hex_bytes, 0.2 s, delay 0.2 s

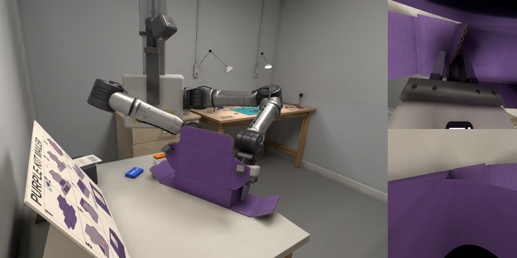R -29 407 743, -17 94 -28, -85 0 52, 2. L 166 415 659, -15 95 -26, -86 0 51, 30. Base. Camera 437, 1 29 96, 100 -4 0

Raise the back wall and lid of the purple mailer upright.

800800800800800800FFF81C7FC810800800800ADB800800800
